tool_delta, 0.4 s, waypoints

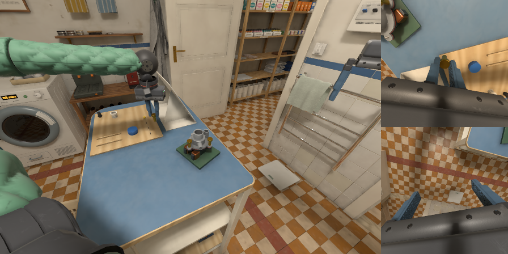R 406 157 313, 0 100 0, -77 0 64, 110. L -162 338 569, -1 100 1, -100 -1 8, 20. Base. Head 26 36. Camera 1372, 0 59 81, 100 0 0

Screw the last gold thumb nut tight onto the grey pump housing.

R500500500 L511399489501501414492 B500500500
